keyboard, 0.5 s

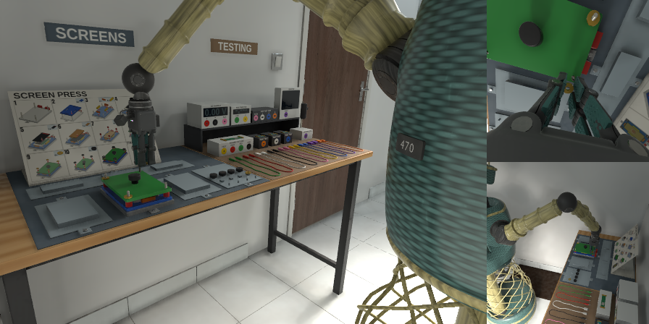R -289 269 898, 1 100 0, -65 1 76, 15. Base. Camera 349, 1 29 96, 100 -3 0

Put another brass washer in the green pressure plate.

> a14 f4 s4 x4
